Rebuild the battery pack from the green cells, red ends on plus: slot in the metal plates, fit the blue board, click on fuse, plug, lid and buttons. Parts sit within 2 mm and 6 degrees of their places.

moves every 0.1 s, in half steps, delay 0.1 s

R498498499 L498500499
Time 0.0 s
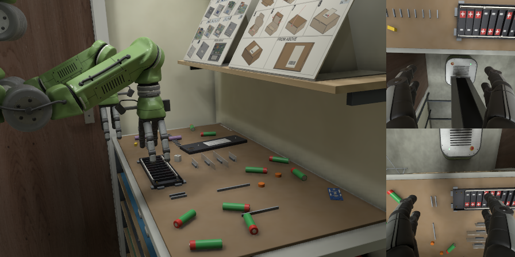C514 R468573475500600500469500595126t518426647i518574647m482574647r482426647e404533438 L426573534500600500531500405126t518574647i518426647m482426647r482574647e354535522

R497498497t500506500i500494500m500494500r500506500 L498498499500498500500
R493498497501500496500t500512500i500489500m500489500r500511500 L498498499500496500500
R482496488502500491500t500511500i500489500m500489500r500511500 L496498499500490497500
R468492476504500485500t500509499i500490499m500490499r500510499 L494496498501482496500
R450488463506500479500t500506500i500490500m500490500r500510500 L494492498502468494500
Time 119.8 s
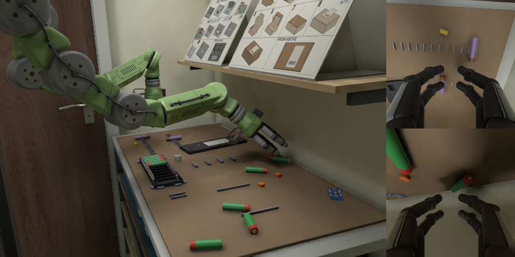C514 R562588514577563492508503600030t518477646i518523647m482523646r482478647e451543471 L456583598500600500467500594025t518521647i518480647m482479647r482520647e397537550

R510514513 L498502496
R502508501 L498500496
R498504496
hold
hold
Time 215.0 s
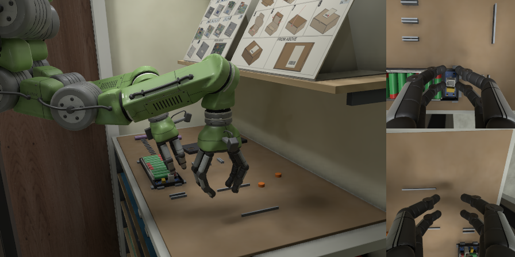C514 R509584434499600500405499469039t519472646i518528646m482527647r482472647e433533438 L481590488525597507530500405016t518516646i518484647m482484647r482517647e398534520

L501498506
L503498515501498498500
L507496529
L515494545503498497500
L524492566502496494500
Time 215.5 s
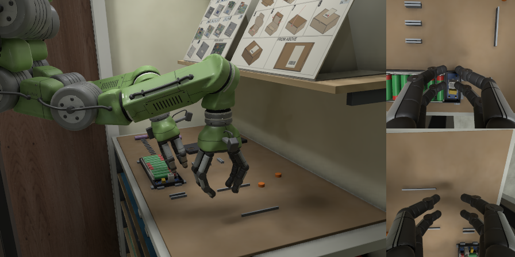C514 R509584434499600500405499469039t519472646i518528646m482527647r482472647e433533438 L482590491525597508530500405015t518516646i518485647m482484647r482516647e398534521

L532492588503496493500
L540490604505494491500
L542490614505494491500
L544490618503494490500
L546492619504494488500t500504500i500495500m500496500r500504500
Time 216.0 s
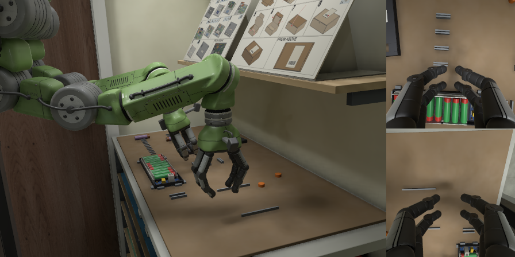C514 R509584434499600500405499469039t519472646i518528646m482527647r482472647e433533438 L492588513530595512534501406015t518516646i518485647m482484647r482516647e398535526

L546496619506494489500t500510500i500490500m500490500r500510500
L546498619506494489500t500514500i500485500m500485500r500515500
L546500619506494489500t500517500i500482500m500483500r500518500
L544504618504492488500t500517500i500481500m500482500r500518500
L542506616504492488500t500517500i500481499m500482500r500518499
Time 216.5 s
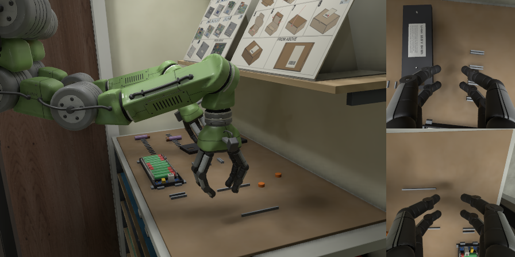C514 R509584434500600500405499469039t519472646i518528646m482527647r482472647e433533438 L504587544537591517539501408044t518531647i518470647m482470647r482530647e403536533

L540506607504494488500t500517500i500482499m500481500r500518499
L536506596505496491500t500515500i500484500m500484500r500516500
L528508577503496493500r500511500
L520512552502498494500i500495500
L510514529
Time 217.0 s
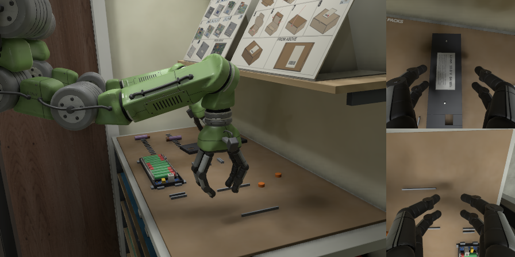C514 R509584434500600500405499469039t519472646i518528646m482527647r482472647e433533438 L514589570543588521544500410095t518555647i518445647m482445647r482555647e411536540

L504512511
L500508503501498498500
hold
hold
hold
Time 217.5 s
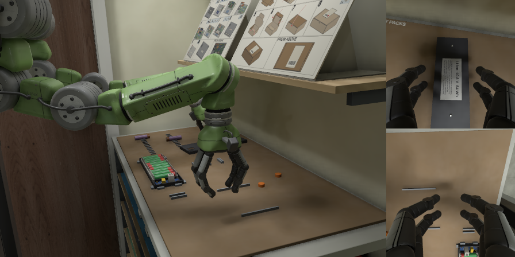C514 R509584434500600500405499469039t519472646i518528646m482527647r482472647e433533438 L516592574545587522545500411097t518557647i518443647m482444647r482557647e413537542

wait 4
L497498497
hold
hold
hold
L498506499
L500512497500502500500
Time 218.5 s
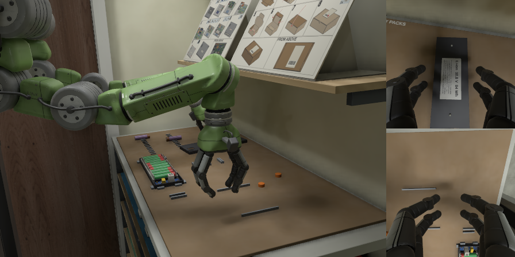C514 R509584434499600500405499469039t519472646i518528646m482527647r482472647e433533438 L516591574545587522545500411097t518557647i518443647m482444647r482557647e413537542

L500518497
L498520499t500496500i500502500m500501500r500498500
L498518499t500490500i500508500m500507500r500493500
L497514500t500488500i500511500m500511500r500489500
Li500511500m500511500r500489500
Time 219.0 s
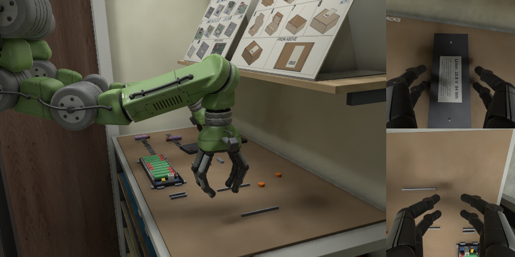C514 R509584434499600500405499469039t519472646i518528646m482527647r482472647e433533438 L516596573545587522544500410090t518552647i518446647m482446647r482554647e413538542

L497502500t500495500i500505500m500498500r500496500
Lt500504500i500501500m500501500r500499500
Li500505500m500507500r500493500
Lt500499500i500513499m500516499r500485499
Lt500490499i500520497m500524498r500477498
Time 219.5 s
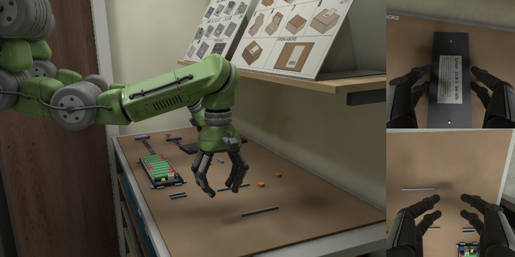C514 R509584434500600500405499469039t519472646i518528646m482527647r482472647e433533438 L516597573545587522544500410076t518547647i518456647m482450647r482549647e413539542

hold
Lt500494500i500509499
Lt500504500i500485502m500506500r500494500
Lm500507500r500493500
Lt500504500m500509500r500491500
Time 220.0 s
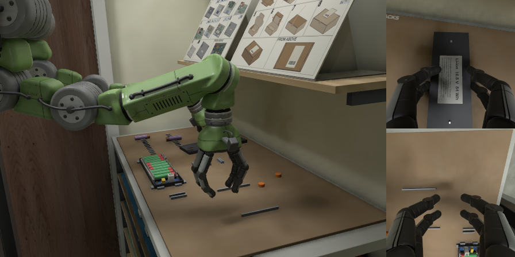C514 R509584434499600500405499469039t519472646i518528646m482527647r482472647e433533438 L516597573545587522544500410051t518539646i518471645m482451647r482548646e413539542

Li500494500m500510500r500490500
Lm500511500r500489500
Lm500513500r500488500
Lm500514500r500487500
L498494499m500515499r500486500
L498488499m500516499r500484499
L495474496500498500500m500517499
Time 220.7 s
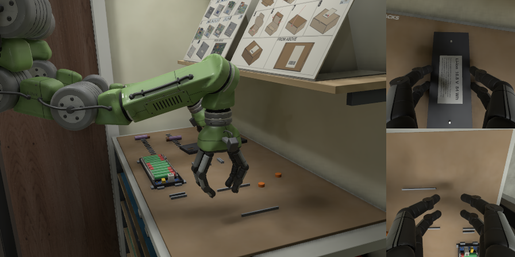C514 R509584434499600500405499469039t519472646i518528646m482527647r482472647e433533438 L516597573545587522544500410070t518543646i518457646m482451647r482549646e413539542

Re503502500 L490460490497492500500m500518499r500482499e497482495
L478454470495478503500m500519499r500481499
L463456447492462507500m500520499r500480499
L449466426490448510500r500479499
L444474414490438510500m500521498r500478498
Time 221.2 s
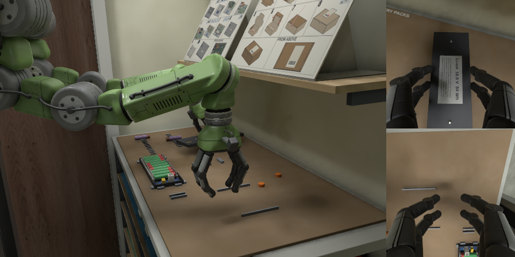C514 R509584434499600499405499469039t519472646i518528646m482527647r482472647e433533438 L512588567539588525557498418070t518543646i518457646m482452646r482549646e411535539

L439482407492432509500m500522498r500477498
L435486402495428509500m500523498r500476498
L434492400501426508500m500524498r500475498
L434496400505426507500m500525497
L434502403507428503500m500526497r500474497
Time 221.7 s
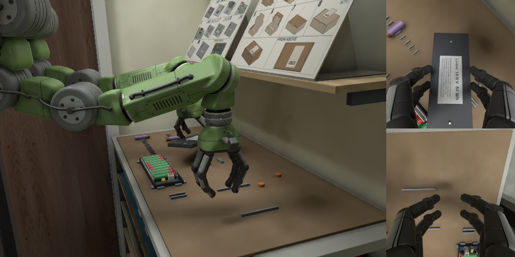C514 R509584434499600499405499469039t519472646i518528646m482527647r482472647e433533438 L496584544515592537593499463070t518543646i518457646m482452646r482548646e410533529

L436506407509430502500m500527497r500473497
L444510416512438502500m500528497r500472497
L451510427513446500500m500529496r500471496
L463512447510462500500m500530496r500470496
L475514467507476501500m500531496r500469496
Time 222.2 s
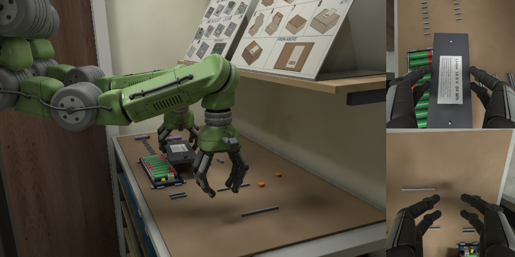C514 R509584434499600500405499469039t519472646i518528646m482527647r482472647e433533438 L481585522490588547598500519070t518543646i518457646m482452646r482548646e414529519

L486514486502488501500m500532496r500468496
L493510497500494500500m500533495
Lm500534495r500467495
L497500500r500466495
Lm500535494r500465494
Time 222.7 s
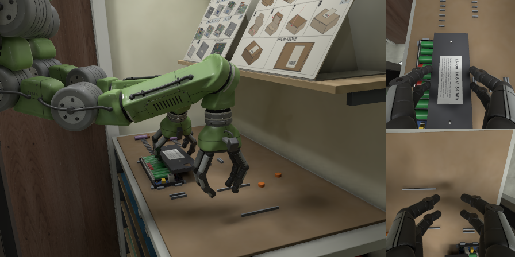C514 R509584434499600500405499469039t519472646i518528646m482527647r482472647e433533438 L478588517485586548595500531070t518543646i518457646m482452646r482548646e416530516

Lm500536494r500464494
Lm500537494r500463494
Lm500538493r500463493
Lr500462493
Lm500539492r500461492
Lm500540492r500460492
Lm500541492
Lm500542491r500459491
L493498499r500458491
L484500497m500543490r500457490
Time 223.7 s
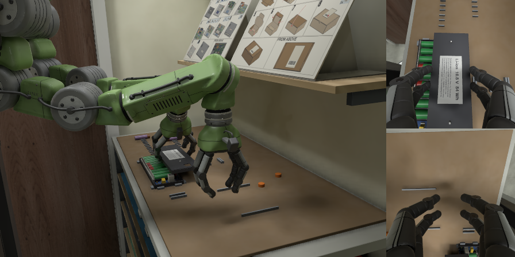C514 R509584434499600500405499469039t519472646i518528646m482527647r482472647e433533438 L478588517485586548595500531070t518543646i518457646m482452646r482548646e416530516

L469500493502500501500
L458500489
L453502485
L454504486502500501500
L463510491
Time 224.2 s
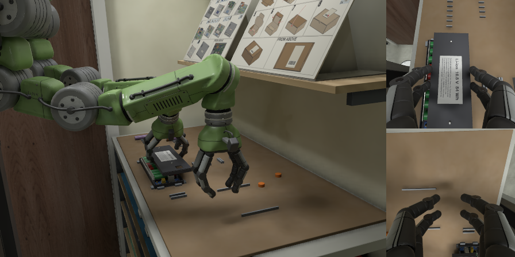C514 R509584434499600500405499469039t519472646i518528646m482527647r482472647e433533438 L470589515485586548595500531070t518543646i518457646m482452646r482548646e410530517

L478514495
L488514498
L496510499
L497508500
L499504502
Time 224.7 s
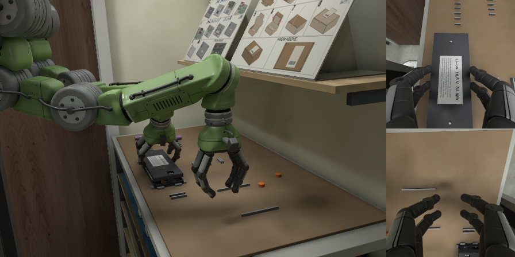C514 R509584434499600500405499469039t519472646i518528646m482527647r482472647e433533438 L465592513484586549595500531070t518543646i518457646m482452646r482548646e406532517

L497502500
L498500499
L500500500
L500500503
hold
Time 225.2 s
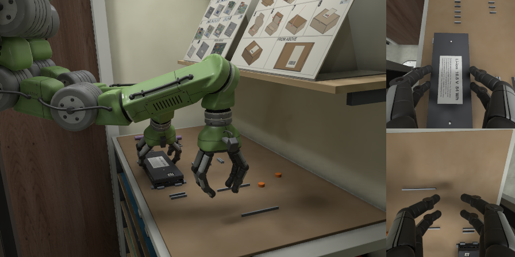C514 R509584434499600500405499469039t519472646i518528646m482527647r482472647e433533438 L466593513484586549595500531070t518543646i518457646m482452646r482548646e407533517

L496500505
hold
L495500503
L494500501
hold
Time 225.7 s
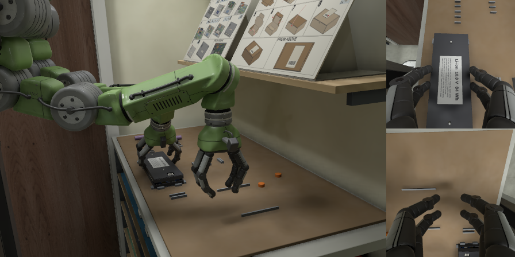C514 R509584433499600500405499469039t519472646i518528646m482527647r482472647e433533438 L465593513484586549595500531070t518543646i518457646m482452646r482547646e407533517

L497502500
L499502502
L499502502
hold
hold
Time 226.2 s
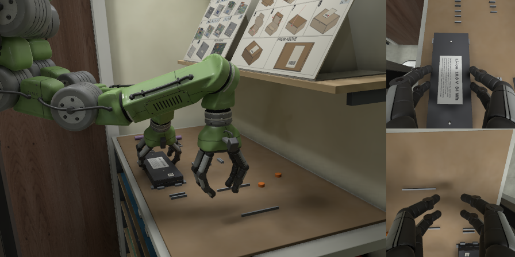C514 R509584434499600500405499469039t519472646i518528646m482527647r482472647e433533438 L465594513484586549595500531070t518543646i518457646m482452646r482547646e407533517

hold
Lt500502500i500498500m500542491r500458491
Lt500508500i500492500m500537494r500463494
Lt500511500i500489500m500533496r500467496
Li500491500m500532497r500469497
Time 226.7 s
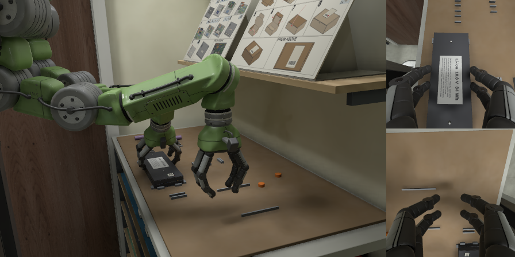C514 R509584434499600500405499469039t519472646i518528646m482527647r482472647e433533438 L465594513484586549595500531075t518546646i518455647m482452646r482547646e407533517

Lm500531497r500470497
Lm500530498r500471498
Li500499500m500529498r500472498
Lm500528498r500473498
Lm500527498r500475498
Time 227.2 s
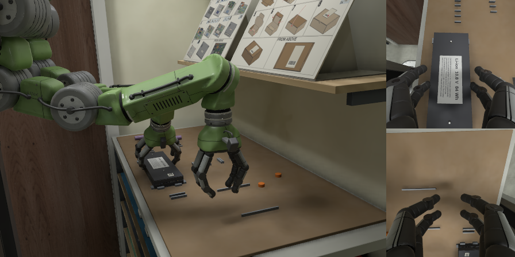C514 R509584434499600500405499469039t519472646i518528646m482527647r482472647e433533438 L465593513484586549595500531092t518554646i518446647m482452647r482548647e407533517

Lm500525498r500476499
Lm500524498r500477499
Lm500523499r500478499
Lm500522499r500480499
Lm500521499r500481499
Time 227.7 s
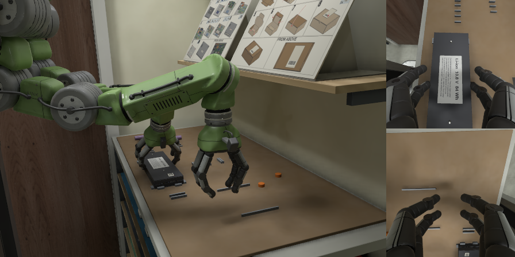C514 R509584434499600500405499469039t519472646i518528646m482527647r482472647e433533438 L465593513484586549595500531092t518554646i518446647m482452647r482548647e407533517

Lm500519499r500482500
Lm500518499r500483500
Lm500517499r500485500
Lm500516500r500486500
Lm500515500r500487500
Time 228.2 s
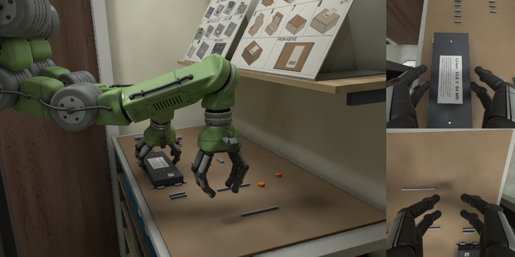C514 R509584434499600500405499469039t519472646i518528646m482527647r482472647e433533438 L465593513484586549595500531092t518554646i518446647m482452647r482548647e407533517

Lm500514500r500488500
Lm500512500r500489500
Lm500511500r500491500
Lm500510500r500492500
Lm500509500r500493500
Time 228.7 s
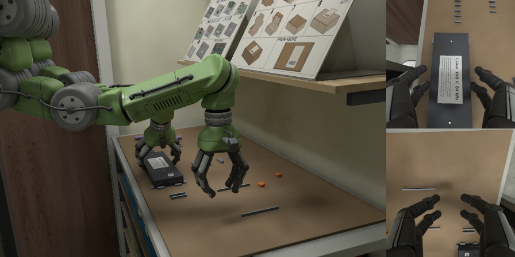C514 R509584434499600500405499469039t519472646i518528646m482527647r482472647e433533438 L465593513484586549595500531092t518554646i518446647m482451647r482549647e407533517

Lm500508500r500494500
Lm500507500r500495500
Lm500506500r500496500
Lm500505500r500497500
Lm500504500
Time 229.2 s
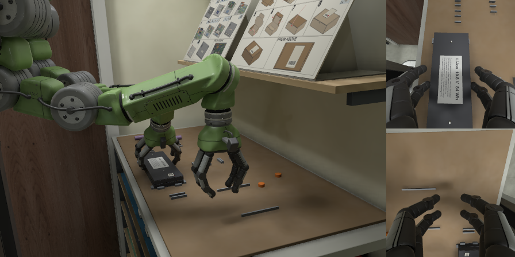C514 R509584434499600500405499469039t519472646i518528646m482527647r482472647e433533438 L465593513484586549595500531092t518554646i518446647m482451647r482549647e407533517

Lm500503500r500498500
Lm500502500r500499500
Lm500501500r500500499
Lm500500499r500501500
Lm500499500r500501500
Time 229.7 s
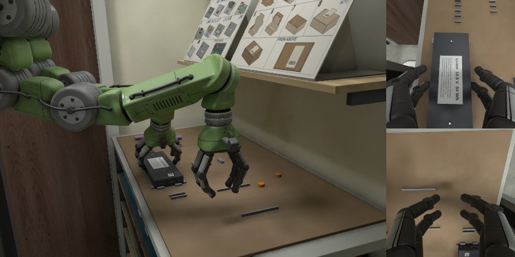C514 R509584434499600500405499469039t519472646i518528646m482527647r482472647e433533438 L465594513484586549595500531092t518554646i518446647m482450647r482550647e407533517

Lm500498500r500502500
Lm500498500r500503500
Lm500497500
hold
hold
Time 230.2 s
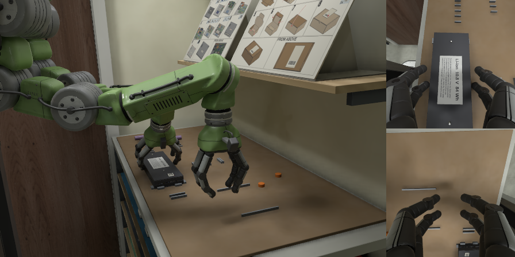C514 R509584434499600500405499469039t519472646i518528646m482527647r482472647e433533438 L465594513484586549595500531092t518554646i518446647m482448647r482553647e407533517

L497496500r500501500
L497492500m500499500
L497484500
L497476500
L499478502
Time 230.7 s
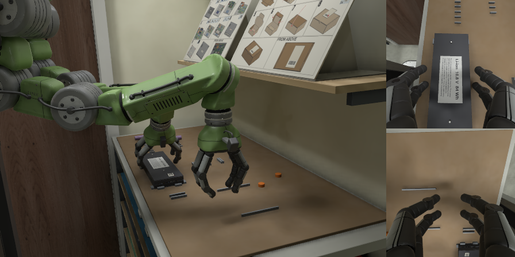C514 R509584434499600500405499469039t519472646i518528646m482527647r482472647e433533438 L465593513484586549595500531092t518554646i518446647m482446647r482554647e406533517

hold
hold
Lt500499500i500501500
Lt500493500i500506500m500506500r500494500
Lt500488500i500512500m500511500r500489500
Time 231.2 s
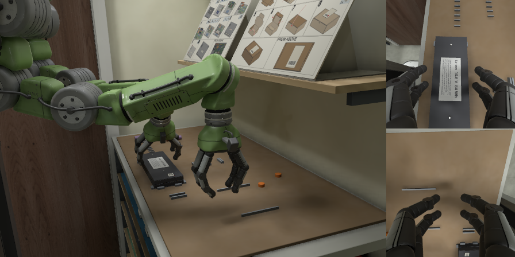C514 R509584434499600500405499469039t519472646i518528646m482527647r482472647e433533438 L465590513484586549595500531092t518554646i518446647m482446647r482554647e407531517

Li500512500m500512500r500488500
Lt500493500i500512500m500512500r500488500
Li500505500m500505500r500495500
Lt500496500i500505500m500505500r500495500
Lt500496500m500504500r500496500
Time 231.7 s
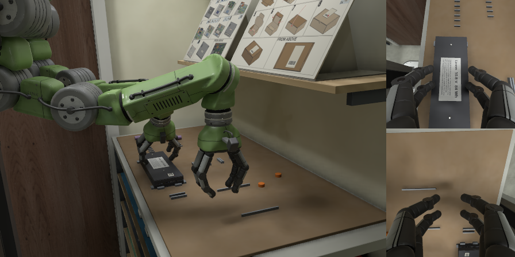C514 R509584434499600500405499469039t519472646i518528646m482527647r482472647e433533438 L465590513484586549595500531064t518541646i518461647m482460647r482540647e407531517

Lt500499500i500501500m500501500r500499500
Lt500489499i500517497m500517497r500483497
Lt500498500i500501500m500501500r500499500
L497504500t500488498i500514497m500515497r500485497
L497514500t500504501i500493501m500493501r500507501
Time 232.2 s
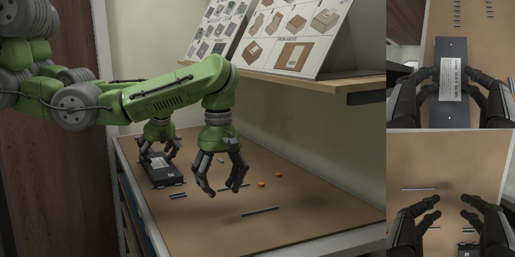C514 R509584434499600500405499469039t519472646i518528646m482527647r482472647e433533438 L465590513484586549595500531045t518532646i518471646m482471646r482529646e407531517

L497518500t500504501
L496518502
L496522502m500489502r500511502
L496526502m500488502r500513502
L496526502m500487503r500515503
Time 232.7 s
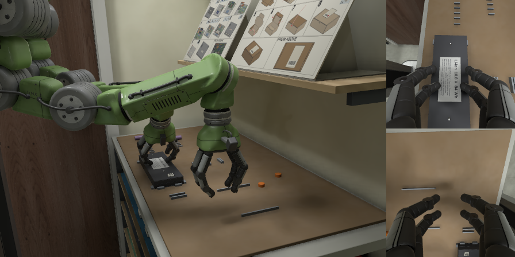C514 R509584434500600500405500469039t519472646i518528646m482527647r482472647e434533438 L466591513485586549595500530055t518535647i518465646m482472644r482527645e407532517

Lm500486503r500517503
Lm500484504r500519503
Lm500483504r500521503
L493520502m500482504r500523503
L492510501m500481504r500523503
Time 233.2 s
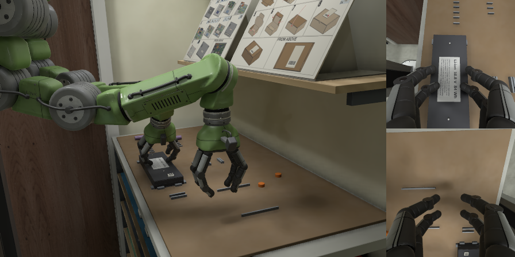C514 R509584434500600500405500469039t519472646i518528646m482527647r482472647e434533438 L466591513485586548595500530055t518535647i518465646m482470644r482528644e407532517

L492502501m500479504r500523503
L493496502m500480503r500520502
L493494505m500484501r500507500
Lm500490500r500490499
Lm500507499r500485499
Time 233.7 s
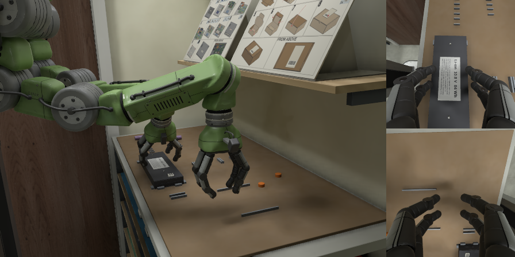C514 R510584433499600500405499469039t519472646i518528646m482527647r482472647e434533437 L466590513484586549595501531055t518535647i518465646m482455649r482552648e407531517

Lm500513498r500488499
Lm500512498
Lm500507499
hold
hold
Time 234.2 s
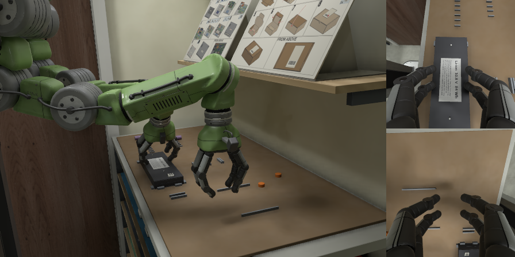C514 R509584434500600500405499469039t519472646i518528646m482527647r482472647e433533438 L465590513484586549595500531055t518536647i518465646m482462647r482537647e406531517

R499498504500498497500t500503500i500497500m500497500r500504500 L496496502t500496500i500503500m500503500r500497500
R501498508498496496500t500504500i500496500m500495500r500505500 L496492505t500495500i500505500m500505500r500495500
R507498516495492491500t500504500i500496500m500495500r500505500 L496490517498502499500t500495500m500505500r500495500
R516500528490488484500t500501500i500499500m500499500r500501500 L494490533494500498500t500496500i500505500m500505500r500495500
R526500544482480475500t500504499i500494499m500494498r500506498 L492486555490500497500t500499500i500501500m500501500r500499500
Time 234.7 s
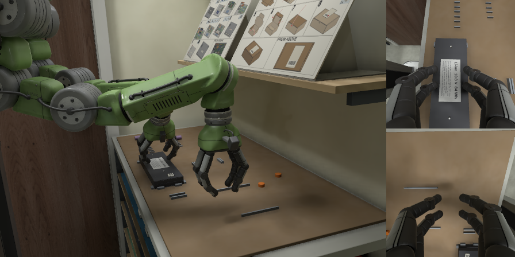C514 R511584435503600498406502466032t519476646i518524646m482524647r482477647e433534438 L465589514484586549595500530047t518531647i518468647m482467647r482533647e406531518

R536500557475474467500t500502500i500499500m500498500r500501500 L489484578487500497500t500489498i500514497m500515497r500486497
R543500568467468461500i500498500m500497500r500503500 L487482600484500495500t500499500i500502500m500503500r500498500
R549502573461466459500t500504499i500494498m500493498r500507498 L485482611482500493500t500492498i500512497m500512497r500488497
R553506578456466459500t500500501i500500501m500501500r500499500e487516516 L484482618481500492500t500504500i500495501m500496501r500504501e457522540
R555508578453466460500t500499501m500503501e495504519 L483482623479500494500e467522535
